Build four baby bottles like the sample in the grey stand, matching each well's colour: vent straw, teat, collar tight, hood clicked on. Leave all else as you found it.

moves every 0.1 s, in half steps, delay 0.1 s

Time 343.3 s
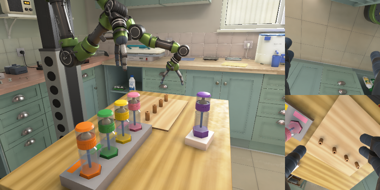C519 R480536454500600500471500596090t500446645i512553646m488553646e411532498 L553591576500600500403500526126t500575645i512426647m488426647e492505593

hold
hold
hold
hold
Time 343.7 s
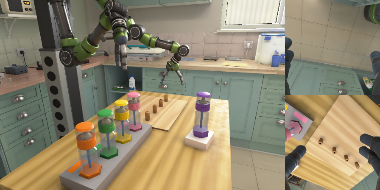C519 R480536454500600500471500596090t500446645i512553646m488553646e411532498 L553591576500600500403500526126t500575645i512426647m488426647e492505593

done
